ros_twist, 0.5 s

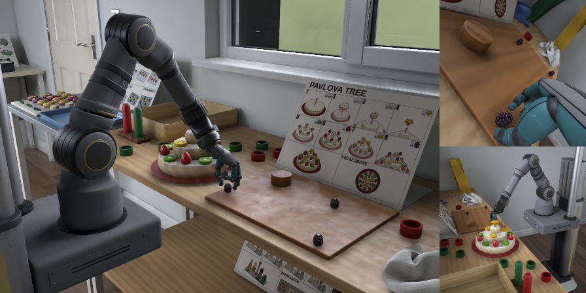R 443 -23 35, 0 0 -100, 18 -98 0, 20, tips 13 16 104, 13 62 105, 5 37 62. Base. Camera -300 -832 515, 63 71 -32, 75 -67 -1

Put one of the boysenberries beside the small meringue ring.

twist: {linear: {x: -0.001, y: 0.001, z: -0.002}, angular: {x: 0.00, y: 0.00, z: 0.00}}
gripper: {position: 0.011}
thumb: {thumb_x: 0.000, thumb_y: 0.013, thumb_z: 0.000}
index: {index_x: 0.000, index_y: -0.012, index_z: 0.000}
middle: {middle_x: 0.000, middle_y: 0.000, middle_z: 0.000}
cmd_vel: {linear: {x: 0.000, y: 0.000}, angular: {z: 0.000}}
